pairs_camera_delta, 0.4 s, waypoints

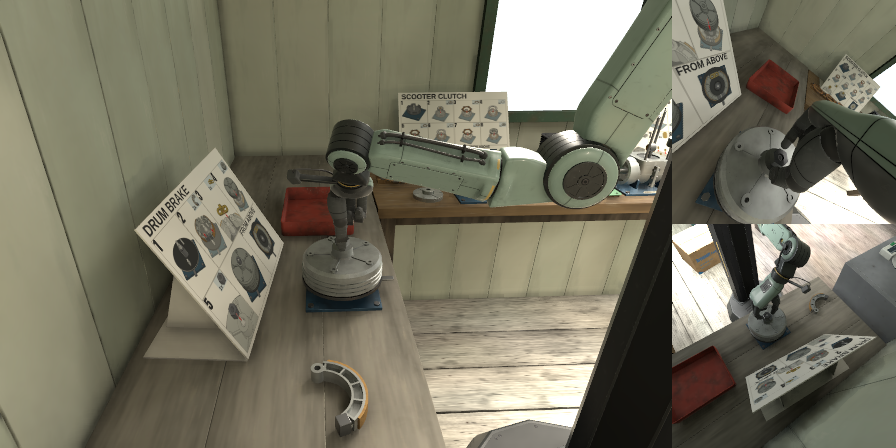R 14 25 917, 1 89 45, 7 -45 89, 21, tips 20 28 149, 20 84 150, 8 52 89, -14 48 79. Camera 575, 0 -89 -45

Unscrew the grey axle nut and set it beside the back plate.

position x=+0 y=+0 z=+0 rotation rx=-0.1 ry=-0.1 rz=-0.2 grip=-8 thumb thumb_x=+0 thumb_y=+6 thumb_z=+0 index index_x=+1 index_y=-5 index_z=+0 middle middle_x=+0 middle_y=+0 middle_z=+0 ring ring_x=+0 ring_y=+0 ring_z=-1
